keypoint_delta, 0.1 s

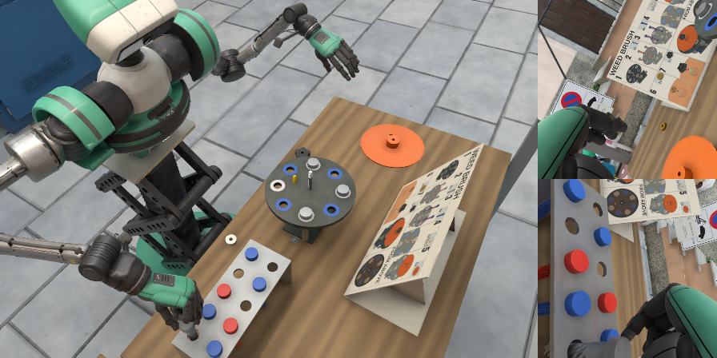R -208 772 297, 11 90 -43, 97 0 24, 15, tips 15 25 124, 15 66 125, 7 44 67, -10 40 59, -21 39 54. L 178 714 1045, 49 87 -9, -42 33 85, 96, tips 15 12 123, 21 -106 124, 4 -106 125, -13 -107 122, -28 -104 102. Base. Camera 966, -4 76 65, 100 5 0

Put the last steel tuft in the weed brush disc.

R501442500514500504486500497t502515497i502486496m500500497r500501499l500501498 L500500500
